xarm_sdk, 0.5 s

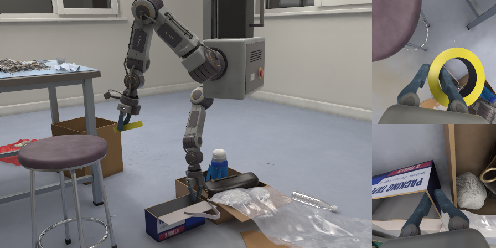R 164 31 98, -12 21 -97, -50 -86 -12, 2. L 345 282 469, 28 12 -95, 9 -99 -10, 16. Base. Camera -451 1390 828, 42 -87 -26, -90 -43 -2
right.set_servo_cartesian([163.6, 31.4, 98.1, -172.7, 12.0, -28.8])
right.set_gripper_position(20)
left.set_servo_cartesian([345.4, 282.0, 469.2, -173.9, -16.6, 3.3])
left.set_gripper_position(190)
base.move(0.0, 0.0, 0.0)

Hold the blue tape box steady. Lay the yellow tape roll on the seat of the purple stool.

right.set_servo_cartesian([163.7, 31.5, 98.3, -172.5, 12.0, -28.8])
right.set_gripper_position(2)
left.set_servo_cartesian([391.8, 397.4, 528.5, -177.2, -26.3, 11.7])
left.set_gripper_position(0)
base.move(-0.1, 0.0, 0.0)
